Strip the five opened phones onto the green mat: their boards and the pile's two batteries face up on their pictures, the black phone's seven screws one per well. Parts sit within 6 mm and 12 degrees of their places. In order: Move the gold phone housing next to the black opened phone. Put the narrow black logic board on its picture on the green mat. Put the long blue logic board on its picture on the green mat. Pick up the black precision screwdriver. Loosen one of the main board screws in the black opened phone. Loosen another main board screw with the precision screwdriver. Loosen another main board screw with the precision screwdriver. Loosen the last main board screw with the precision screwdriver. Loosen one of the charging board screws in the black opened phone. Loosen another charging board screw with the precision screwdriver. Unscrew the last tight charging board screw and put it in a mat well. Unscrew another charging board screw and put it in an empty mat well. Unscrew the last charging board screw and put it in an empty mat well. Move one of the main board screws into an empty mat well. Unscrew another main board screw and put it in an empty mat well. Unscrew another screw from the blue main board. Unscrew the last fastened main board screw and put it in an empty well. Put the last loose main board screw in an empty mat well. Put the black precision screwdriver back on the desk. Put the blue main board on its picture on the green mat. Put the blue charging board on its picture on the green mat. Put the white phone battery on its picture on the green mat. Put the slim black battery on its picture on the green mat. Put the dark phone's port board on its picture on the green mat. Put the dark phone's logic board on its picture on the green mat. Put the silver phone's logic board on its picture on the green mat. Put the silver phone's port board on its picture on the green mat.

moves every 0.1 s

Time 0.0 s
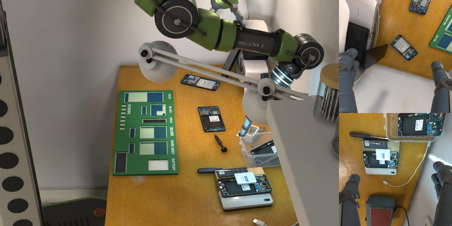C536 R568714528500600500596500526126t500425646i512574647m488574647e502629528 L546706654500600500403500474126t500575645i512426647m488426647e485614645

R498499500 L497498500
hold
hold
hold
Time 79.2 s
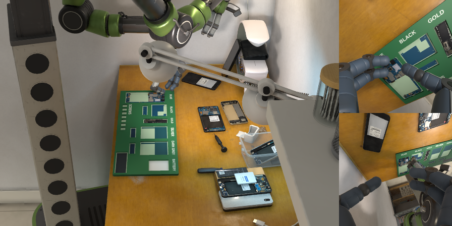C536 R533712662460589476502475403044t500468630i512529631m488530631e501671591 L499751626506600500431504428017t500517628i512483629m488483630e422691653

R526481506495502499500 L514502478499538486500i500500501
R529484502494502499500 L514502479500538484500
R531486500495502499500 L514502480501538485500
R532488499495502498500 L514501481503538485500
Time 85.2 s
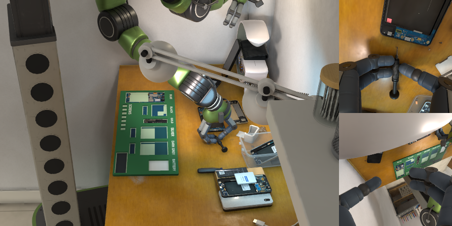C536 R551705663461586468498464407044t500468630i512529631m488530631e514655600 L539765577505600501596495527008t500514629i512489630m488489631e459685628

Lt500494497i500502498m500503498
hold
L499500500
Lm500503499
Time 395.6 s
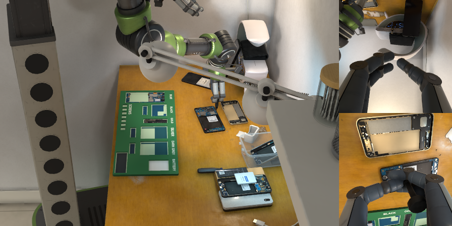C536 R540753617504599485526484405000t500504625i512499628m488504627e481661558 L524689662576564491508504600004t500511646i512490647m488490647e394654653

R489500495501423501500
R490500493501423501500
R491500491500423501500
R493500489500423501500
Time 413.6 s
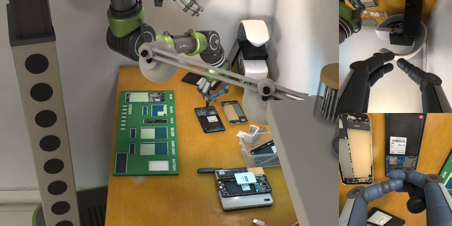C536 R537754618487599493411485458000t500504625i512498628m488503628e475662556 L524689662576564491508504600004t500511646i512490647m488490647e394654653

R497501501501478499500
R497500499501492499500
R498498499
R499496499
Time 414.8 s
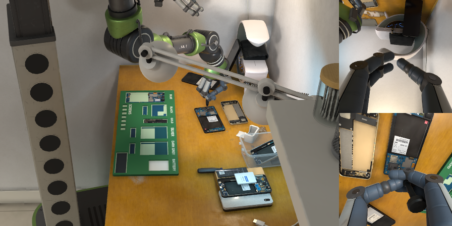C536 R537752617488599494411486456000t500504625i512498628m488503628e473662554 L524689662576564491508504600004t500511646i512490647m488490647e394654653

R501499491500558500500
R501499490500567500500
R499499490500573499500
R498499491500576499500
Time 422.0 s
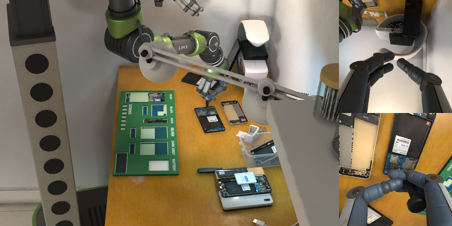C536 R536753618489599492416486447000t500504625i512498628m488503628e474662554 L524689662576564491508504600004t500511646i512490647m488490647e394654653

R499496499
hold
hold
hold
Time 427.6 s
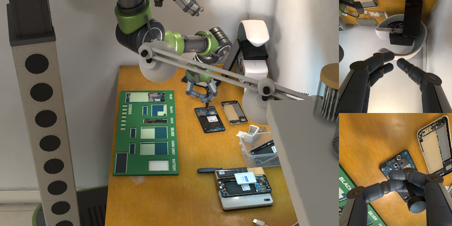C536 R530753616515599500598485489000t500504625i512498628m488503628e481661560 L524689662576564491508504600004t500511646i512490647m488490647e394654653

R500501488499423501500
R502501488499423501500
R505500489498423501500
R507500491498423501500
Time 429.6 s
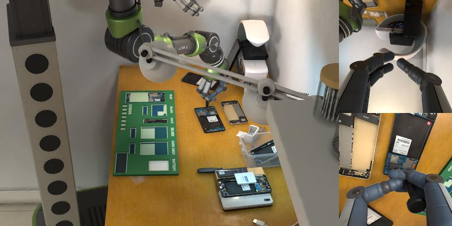C536 R536753618489599492416486447000t500504625i512498628m488503628e474662554 L524689662576564491508504600004t500511646i512490647m488490647e394654653

R499496499
R499495499
R499496499
hold
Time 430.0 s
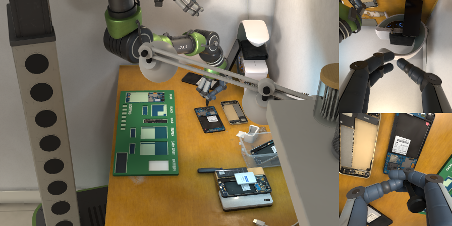C536 R536752618489599493416486447000t500504625i512498628m488503628e473662554 L524689662576564491508504600004t500511646i512490647m488490647e394654653

hold
hold
R501499497500520500500
R502499494500540500500
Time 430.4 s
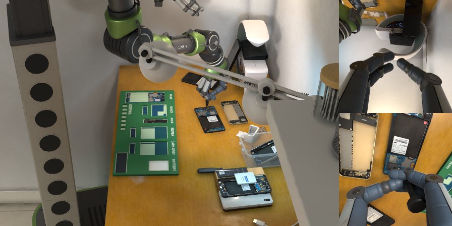C536 R536752617488599494411486456000t500504625i512498628m488503628e473662554 L524689662576564491508504600004t500511646i512490647m488490647e394654653

R502499492500558500500
R501499491500567500500
R499499491500573499500
R498499491499576499500
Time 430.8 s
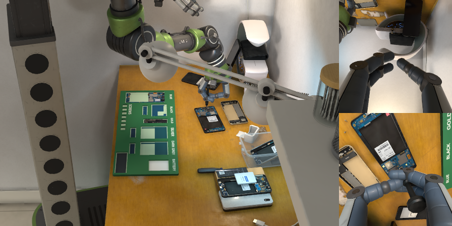C536 R536752614486599505406485531000t500504625i512498628m488503628e475662556 L524689662576564491508504600004t500511646i512490647m488490647e394654653

R496499491499577499500
R494499492499576500500
R492499494500576500500
R490500495500576500500
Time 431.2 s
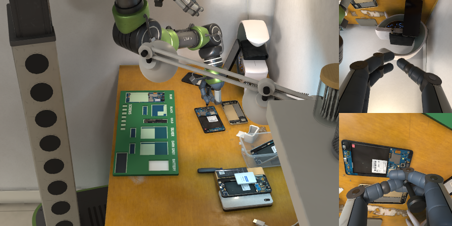C536 R535752612495599514466486593000t500504625i512498628m488503628e478661561 L524689662576564491508504600004t500511646i512490647m488490647e394654653

R489499498499576500500
R489500499499576501500
R490499502500576501500
R490500503500576501500
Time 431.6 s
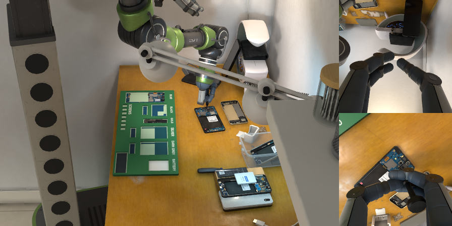C536 R531752612507599512551486585000t500504625i512498628m488503628e482660563 L524689662576564491508504600004t500511646i512490647m488490647e394654653

R492499506500576500500
R493499507500576500500
R495499509500576500500
R497499509500576501500
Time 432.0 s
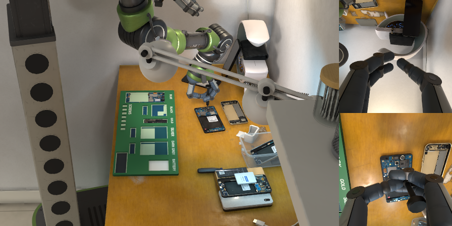C536 R530752615514599502598485514000t500504625i512498628m488503628e482660562 L525689662576564491508504600004t500511646i512490647m488490647e394654653

R499499509501576501500
R502499508501577501500
R504499508501577500500
R505499506501576500500
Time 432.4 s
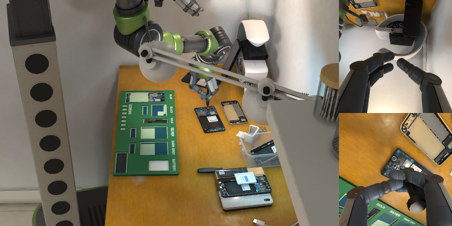C536 R531752618510599490572486432000t500504625i512498628m488503628e479661558 L525689662576564491508504600004t500511646i512490647m488490647e394654653

R506499505501576499500
R507499503501576499500
R508500502500573499500
R508500500501568500500
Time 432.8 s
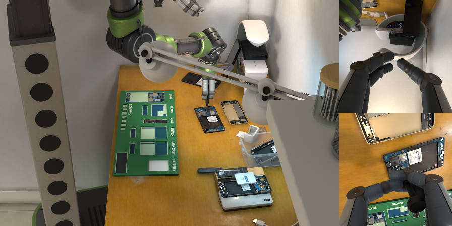C536 R533752619499599485493485401000t500504625i512498628m488503628e475662554 L524689662576564491508504600004t500511646i512490647m488490647e394654653

R508499499501561499500
R505500499501542499500
R502500500501522499500
R499502500
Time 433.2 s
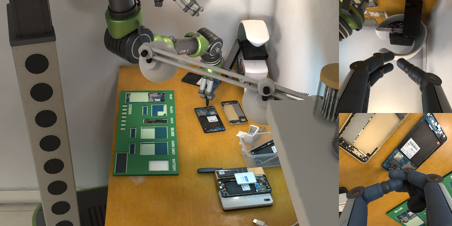C536 R535752619493599488450487415000t500504625i512498628m488503628e473662554 L524689662576564491508504600004t500511646i512490647m488490647e394654653

R499502499
hold
hold
hold
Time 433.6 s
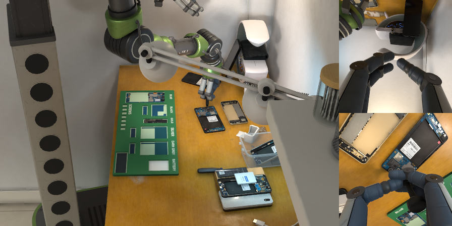C536 R535753619493599488449487415000t500504625i512498628m488503628e473662554 L524689662576564491508504600004t500511646i512490647m488490647e394654653

hold
R499500500
R499502500
R500503500
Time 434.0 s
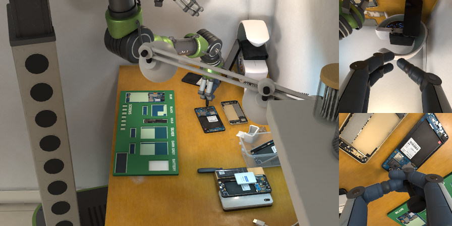C536 R535753619493599488450487415000t500504625i512498628m488503628e474662554 L524689662576564491508504600004t500511646i512490647m488490647e394654653

hold
R500501499
hold
hold
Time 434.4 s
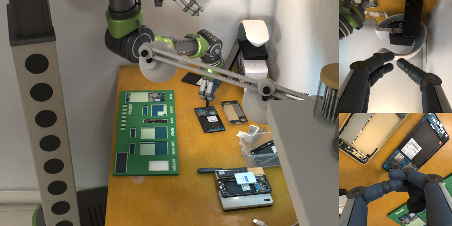C536 R535753619493599488450487415000t500504625i512498628m488503628e474662554 L524689662576564491508504600004t500511646i512490647m488490647e394654653

R496501501500480500500
R493501502500460500500
R491501502500442500500
R489501501500433500500
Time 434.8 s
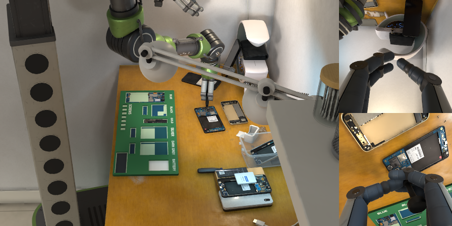C536 R533753619499599486491486401000t500504625i512498628m488503628e475662555 L524689662576564491508504600004t500511646i512490647m488490647e394654653

R489501499500427500500
R489500497501424501500
R489501494501423501500
R491500492501422502500
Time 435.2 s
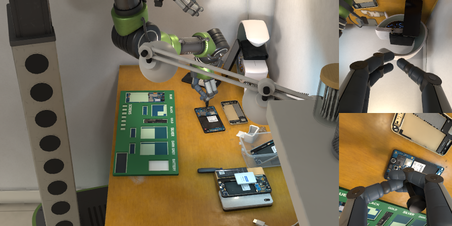C536 R531753618511599490570485430000t500504625i512498628m488503628e478661557 L524689662576564491508504600004t500511646i512490647m488490647e394654653

R492501490500422501500
R495500488500423501500
R497501488499423501500
R500501487499423501500
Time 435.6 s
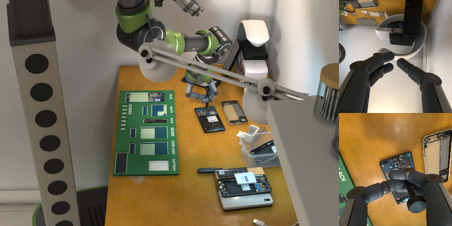C536 R529753615515599503598485511000t500504625i512498628m488503628e481660560 L524689662576564491508504600004t500511646i512490647m488490647e394654653

R503501488499423501500
R505500489498423501500
R507500491498423501500
R508500493498423500500
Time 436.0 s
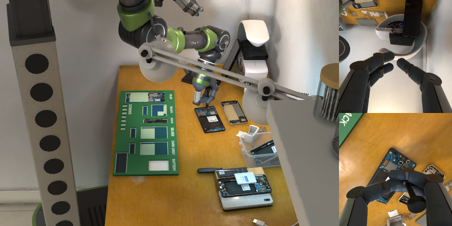C536 R531753612507599513553485584000t500504625i512498628m488503628e482660563 L524689662576564491508504600004t500511646i512490647m488490647e394654653

R510501495499423500500
R510501497499423500500
R511501500499423500500
R510500502499423499500
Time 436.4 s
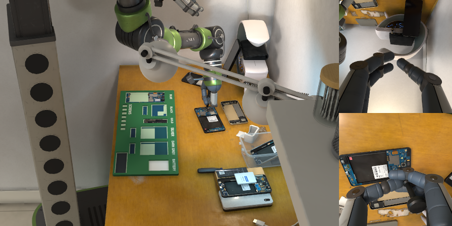C536 R535753612494599514468485594000t500504625i512498628m488503628e480660562 L524689662576564491508504600004t500511646i512490647m488490647e394654653

R509500505499423499500
R507500507499423498500
R505501509499423499500
R503501510500423499500
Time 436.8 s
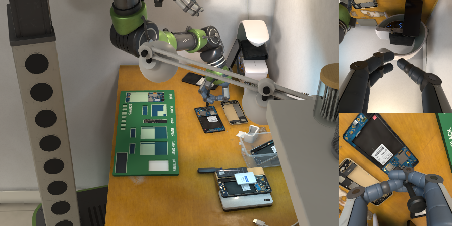C536 R537753615486599504407485534000t500504625i512498628m488503628e477661559 L524689662576564491508504600004t500511646i512490647m488490647e394654653

R501501510500425499500
R499500509501430499500
R498500508501438498500
R497500505501458498500
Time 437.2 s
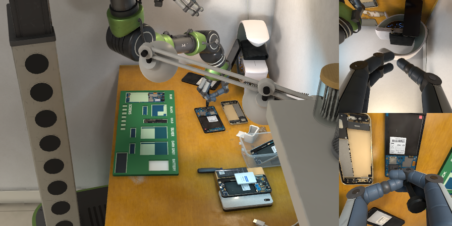C536 R537753618487599493411485457000t500504625i512498628m488503628e475662556 L524689662576564491508504600004t500511646i512490647m488490647e394654653

R498500502501478499500
R498499499
R499497498501498500500
R499494499
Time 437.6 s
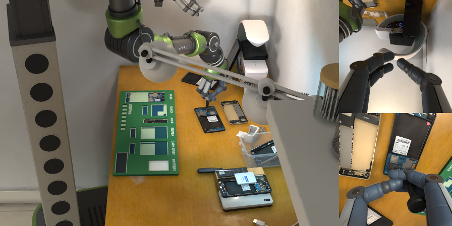C536 R537753618489599492416486447000t500504625i512498628m488503628e474662554 L524689662576564491508504600004t500511646i512490647m488490647e394654653

R499492499
R499493500
hold
hold
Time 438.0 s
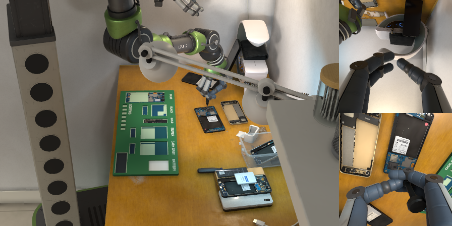C536 R536751618489599492416486447000t500504625i512498628m488503628e473662554 L524689662576564491508504600004t500511646i512490647m488490647e394654653

hold
R501501497500520500500
R502502494500540500500
R502502491500558500500
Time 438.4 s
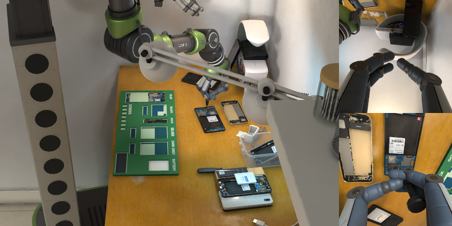C536 R537752617486599496405486471000t500504625i512498628m488503628e473662554 L524689662576564491508504600004t500511646i512490647m488490647e394654653

R501501490500567500500
R499499490500573499500
R498499491500576499500
R495499491499576499500
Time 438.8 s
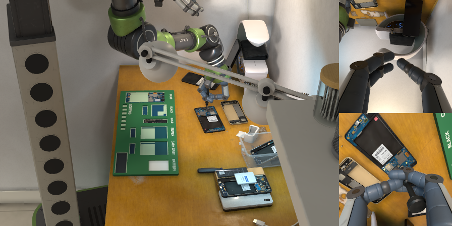C536 R536752614488599507415486551000t500504625i512498628m488503628e476662557 L524689662576564491508504600004t500511646i512490647m488490647e394654653

R493499493499576499500
R491499494499576500500
R490500495500576500500
R490499497500576500500
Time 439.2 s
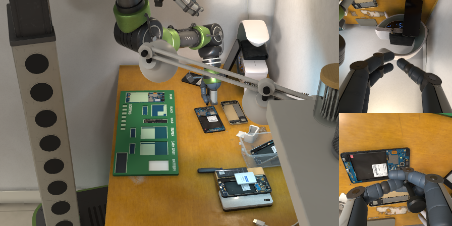C536 R534752612498599514487486598000t500504625i512498628m488503628e479660561 L524689662576564491508504600004t500511646i512490647m488490647e394654653

R489500499500576501500
R490499502500576501500
R490499504500576501500
R492499506500576501500
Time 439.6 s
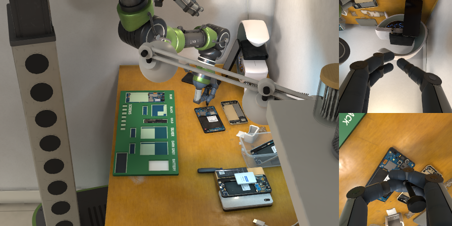C536 R531752613510599511568486572000t500504625i512498628m488503628e482660563 L525689662576564491508504600004t500511646i512490647m488490647e394654653

R494499508500576501500
R496499509500576501500
R497499509500577501500
R499499509500577500500
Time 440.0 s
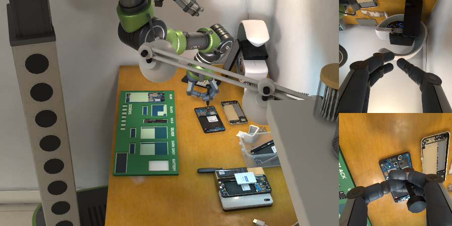C536 R530752616514599499599486492000t500504625i512498628m488503628e482660561 L525689662576564491508504600004t500511646i512490647m488490647e394654653

R501500508500577500500
R504499508501576500500
R505500506501576500500
R507499505501576500500
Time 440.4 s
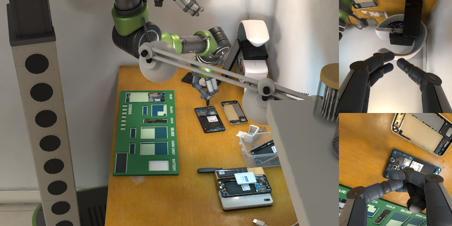C536 R532752619508599488555486418000t500504625i512498628m488503628e478661557 L524689662576564491508504600004t500511646i512490647m488490647e394654653

R508499503501576499500
R508499501501573499500
R508499500501568499500
R507500499501561499500
